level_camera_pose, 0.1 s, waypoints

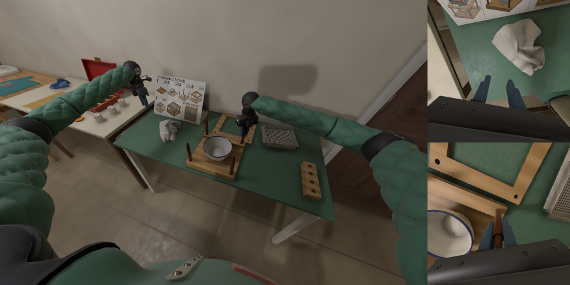R 179 559 626, 0 100 0, 97 0 26, 17. L -436 479 808, 0 100 0, 72 0 -69, 35. Base. Camera 681, 0 71 70, 100 0 0
R545640407500600500597500526017 L391620452500600500572500431035 B500500500

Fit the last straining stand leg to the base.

R545640406500600500597500526045
